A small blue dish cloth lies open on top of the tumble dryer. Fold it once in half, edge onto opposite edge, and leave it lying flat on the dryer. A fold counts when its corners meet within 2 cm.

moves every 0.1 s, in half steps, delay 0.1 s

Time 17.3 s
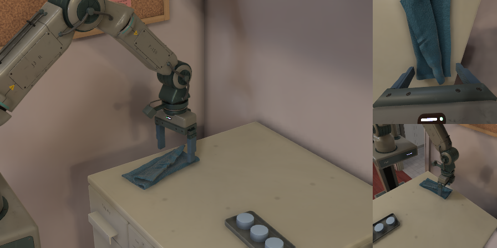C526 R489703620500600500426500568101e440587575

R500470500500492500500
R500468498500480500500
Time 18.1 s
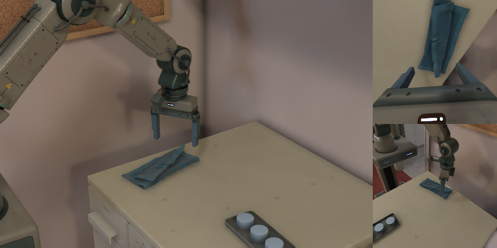C526 R489692618500600500407500536101e439581568

R502486478500460500500
R502488478500458500500
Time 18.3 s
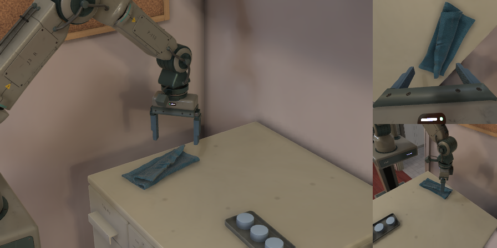C526 R490690615500600500402500522101e439579566

R502492476500458500500
R503496474500458500500
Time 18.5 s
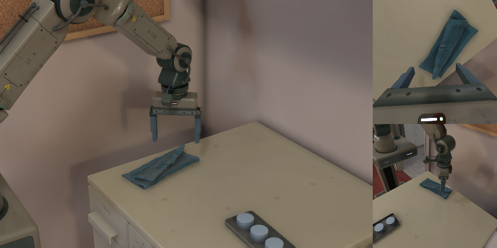C526 R490689613500600500400500507101e440578563

R503498474500460500500
R502500476500460500500
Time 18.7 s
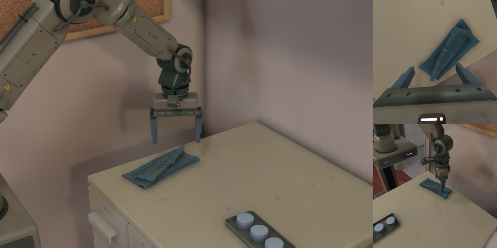C526 R490689610500600500400500492101e440577560

R502502476500460500500
R502504478500458500500
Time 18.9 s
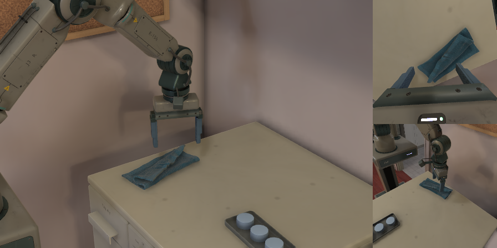C526 R490689608500600500402500478101e441577558

R502506478500458500500
R502506480500458500500
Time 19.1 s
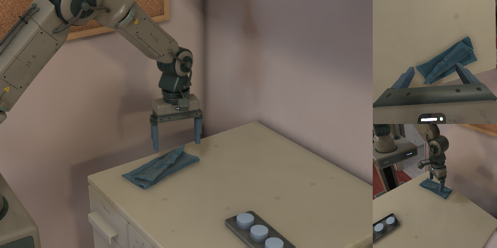C526 R490689606500600500407500464101e442577556

R500508484500460500500
R503510486500460500500
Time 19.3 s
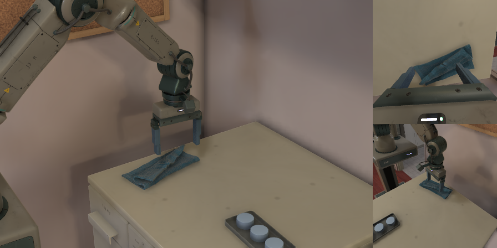C526 R491690604500600500413500450101e443577553

R501510490500460500500
R501508494500462500500
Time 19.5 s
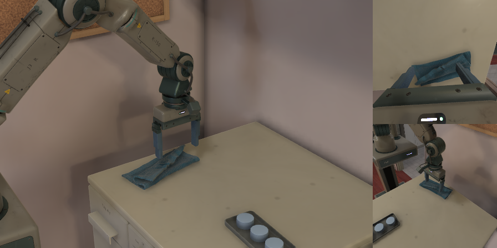C526 R491691602500600500421500439101e444577552

R500506496500472500500
R500504498500486500500
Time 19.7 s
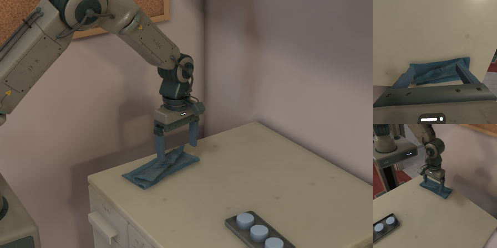C526 R491692602500600500430500429101e445578550

hold
hold
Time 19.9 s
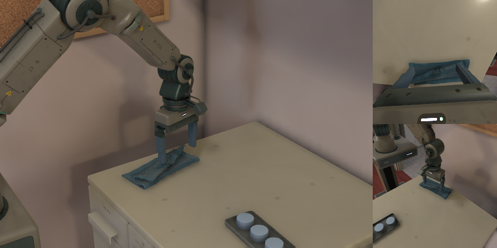C526 R491692602500600500432500426101e446578550

hold
R498512484500500500479
R495528468
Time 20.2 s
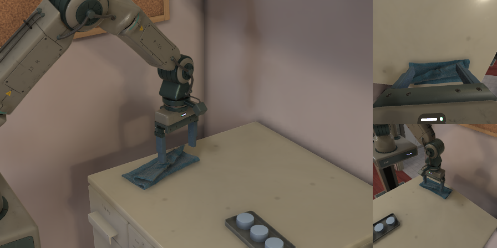C526 R491692602500600500432500426101e446578550

R494546460
R495554470
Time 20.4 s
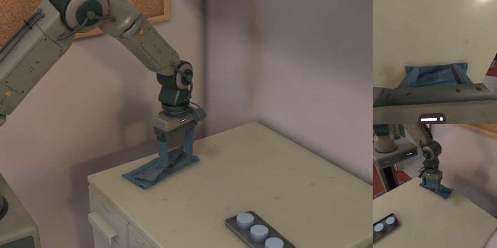C526 R490695598500600500432500426080e446578549

R489550487
R482540504
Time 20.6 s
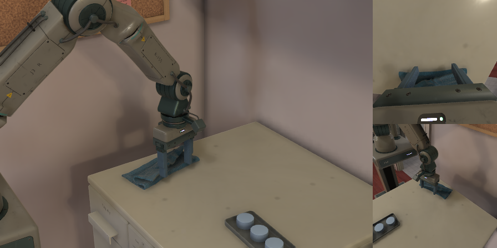C526 R490701595500600500432500426080e448580548

R476522518
R472510523
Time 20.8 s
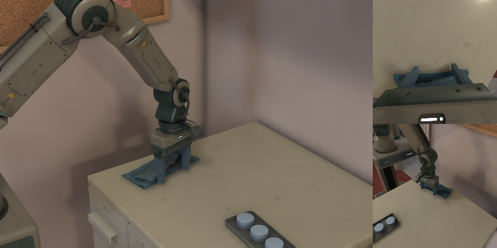C526 R487705596500600500432500426080e449581550

R472500525
R472500525
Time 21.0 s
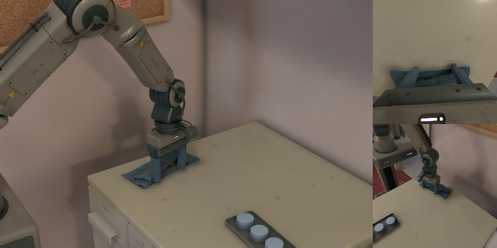C526 R485706599500600500432500426080e448581552

R472500527
R472500527
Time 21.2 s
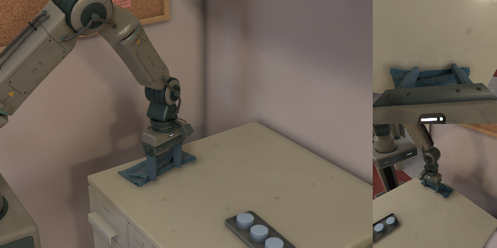C526 R482706601500600500432500426080e447581554

R472496525
R472496525
